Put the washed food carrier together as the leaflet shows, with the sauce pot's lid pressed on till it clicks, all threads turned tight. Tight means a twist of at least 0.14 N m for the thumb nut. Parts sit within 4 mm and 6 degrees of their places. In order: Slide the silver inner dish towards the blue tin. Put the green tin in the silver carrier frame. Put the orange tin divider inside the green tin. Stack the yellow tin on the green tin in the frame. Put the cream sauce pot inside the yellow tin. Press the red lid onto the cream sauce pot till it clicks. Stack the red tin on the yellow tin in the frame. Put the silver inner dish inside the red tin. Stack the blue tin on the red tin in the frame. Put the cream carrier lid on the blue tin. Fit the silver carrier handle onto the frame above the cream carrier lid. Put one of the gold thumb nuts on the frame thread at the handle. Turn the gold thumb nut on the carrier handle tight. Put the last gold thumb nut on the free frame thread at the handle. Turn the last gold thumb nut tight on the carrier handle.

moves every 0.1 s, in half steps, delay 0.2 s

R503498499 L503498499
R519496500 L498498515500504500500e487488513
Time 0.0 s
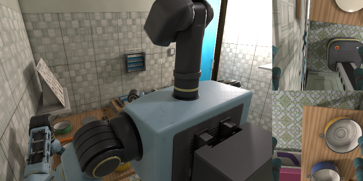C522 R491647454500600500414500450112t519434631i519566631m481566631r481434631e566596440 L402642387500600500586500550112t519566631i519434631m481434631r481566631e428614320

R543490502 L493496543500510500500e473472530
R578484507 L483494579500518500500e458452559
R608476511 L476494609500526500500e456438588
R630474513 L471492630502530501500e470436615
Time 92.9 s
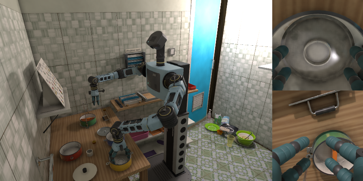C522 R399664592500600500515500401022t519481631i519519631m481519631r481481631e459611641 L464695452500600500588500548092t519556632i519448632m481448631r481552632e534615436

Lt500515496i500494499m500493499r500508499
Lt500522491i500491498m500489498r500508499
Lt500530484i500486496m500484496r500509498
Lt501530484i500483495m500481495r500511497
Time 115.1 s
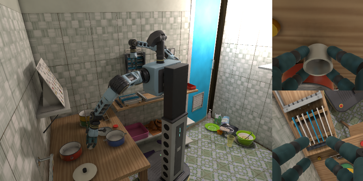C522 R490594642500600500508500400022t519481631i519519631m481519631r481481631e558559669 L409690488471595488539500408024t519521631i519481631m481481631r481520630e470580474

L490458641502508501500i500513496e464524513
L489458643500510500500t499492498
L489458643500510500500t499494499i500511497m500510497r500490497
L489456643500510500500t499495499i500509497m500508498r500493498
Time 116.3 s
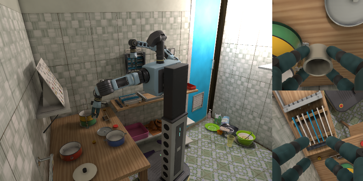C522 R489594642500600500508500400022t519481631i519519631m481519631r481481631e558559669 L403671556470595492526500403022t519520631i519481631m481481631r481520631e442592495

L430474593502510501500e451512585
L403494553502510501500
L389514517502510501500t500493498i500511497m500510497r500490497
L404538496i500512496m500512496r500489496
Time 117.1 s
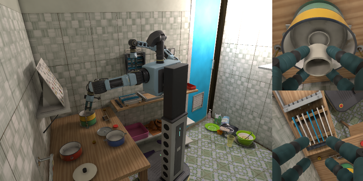C522 R489594642500600500508500400022t519481631i519519631m481519631r481481631e558559669 L382670577470595495517500402022t519519631i519481631m481481631r481520630e431597513

hold
Lt499494498i501511496m501510497r501490497
Lt499495498i501509497m501508497r501492497
hold
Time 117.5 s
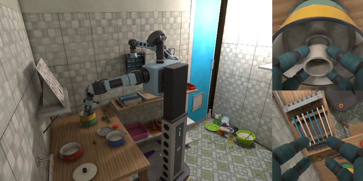C522 R489594642500600499508499400022t519481631i519519631m481519631r481481631e558559669 L380679576470595495517500401022t519519631i519481631m481481631r481520630e431599516

Li501509497
Li501509497m501508498r501492498
L503498499499500497500
L503498499499500495500
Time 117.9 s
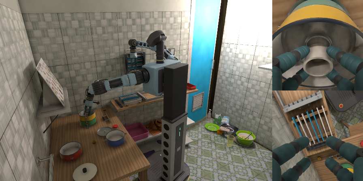C522 R489594642500600499508499400022t519481631i519519631m481519631r481481631e558559669 L380680576470595495517500401022t519520630i519481631m481481631r481520630e431599516

L503498499498500492500
L503498499499500490500
hold
hold
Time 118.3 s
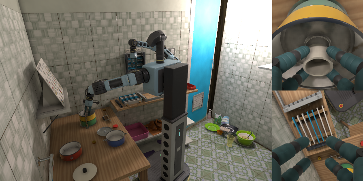C522 R489594642500600499508499400022t519481631i519519631m481519631r481481631e558559669 L380680576473596494517499401022t519520630i519481631m481481631r481520631e431599517

hold
hold
hold
hold
hold
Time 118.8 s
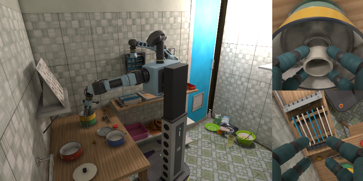C522 R489594642500600499508499400022t519481631i519519631m481519631r481481631e558559669 L380680576475597494517499401022t519520630i519481631m481481631r481520631e430599517

L502502501501500503500
L502504501
L503508499
L503510499502502501500
L503512499
L503512499502500501500
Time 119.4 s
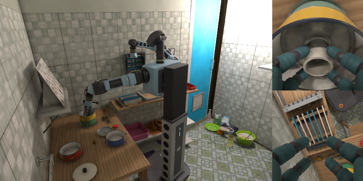C522 R489594642500600499508499400022t519481631i519519631m481519631r481481631e558559669 L380681576474596495517499401022t519520630i519481631m481481631r481520631e431600517

L503512499
L503510499
L503510499
L503510499
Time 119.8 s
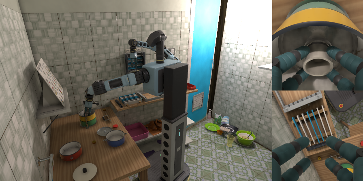C522 R489594642500600499508499400022t519481631i519519631m481519631r481481631e558559669 L380683576474596495517500401022t519520630i519481631m481481631r481520631e430600517

L503508499
L503506499
hold
Li501509497m501509497r501491497
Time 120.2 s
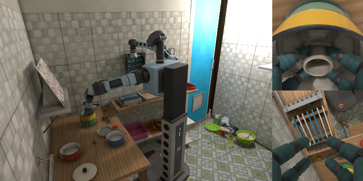C522 R489594642500600499508499400022t519481631i519519631m481519631r481481631e558559669 L380685576474596496517500401022t519520630i519481631m481481631r481520631e430601518

Li501511497m501510497r501490497
Lt499493498i501512496m501512496r501488496
Lt499492498i501513496m501512496r501488496
Lt500494498i501509497m501509497r501491497
L503500499t500498499i500503499m500503499r500497499
L503496499t500501500i500499500m500499500r500501500
L504484500t500503500i500497500m500497500r500503500
L506466501t500505500i500495500m500495500r500505500
L511442502t500510500i500489500m500489500r500510500
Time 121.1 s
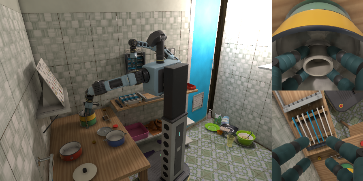C522 R489594642500600499508499400022t519481631i519519631m481519631r481481631e558559669 L380685576474596496517500401025t519521630i519480631m481480631r481521631e430601518

L521424503500498500500m500491500r500508500
L551418508500488496500t500504500i500494500m500494500
L583420513501476491500m500498500r500502500
L611436513503466488500
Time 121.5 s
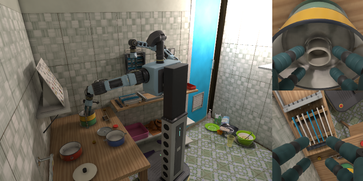C522 R489594642500600499508499400022t519481631i519519631m481519631r481481631e558559669 L381676576474596496517500402043t519530631i519471631m481471631r481529631e431598514

L625456505503462488500
L626486489504460486500
L619512473504458486500
L608536460507460485500
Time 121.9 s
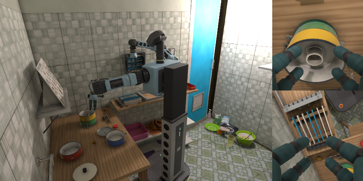C522 R489594642500600499508499400022t519481631i519519631m481519631r481481631e558559669 L398667578480598493534501406043t519530631i519470631m481470631r481530631e433596509

L602550451506462487500
L599558448506464487500
L598560445507464488500
L598560445507464488500
